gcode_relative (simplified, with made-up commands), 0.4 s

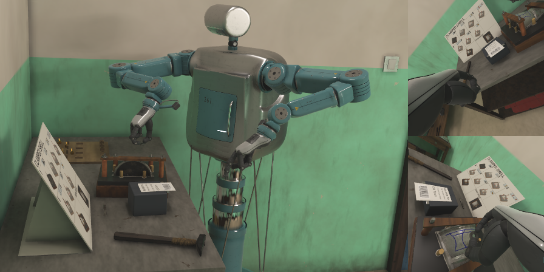R 469 -53 1003, 0 0 -100, 100 6 0, 8, tips 18 30 107, 18 62 107, 7 44 64. L 379 359 988, 0 0 -100, -95 30 0, 0, tips 33 -78 95, 29 -110 121, 5 -40 64. Base. Camera 1661 1331 1535, -72 -65 -26, -68 73 6

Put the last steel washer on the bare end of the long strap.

T1 G91 G1 X-19.1 Y71.7 Z-0.5 A0.0 B-0.3 C10.7 S4.1
